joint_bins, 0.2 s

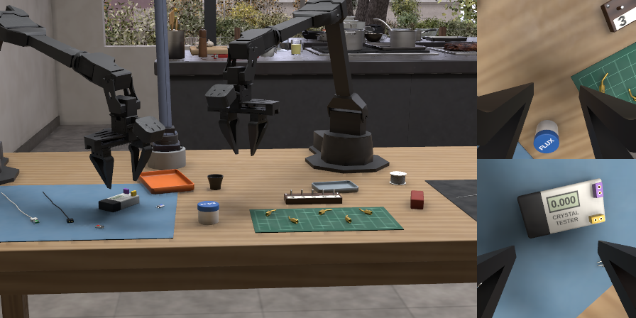R joints 47 30 77 3 75 8, 377 -109 65, -7 1 -100, -61 79 5, 63. L joints 47 21 81 -1 77 8, 377 139 118, 3 1 -100, 63 78 2, 35. Camera 1689 -90 413, -96 16 -23, 16 99 0

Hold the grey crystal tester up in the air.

125 123 135 129 126 64 242 130 132 123 128 129 130 136
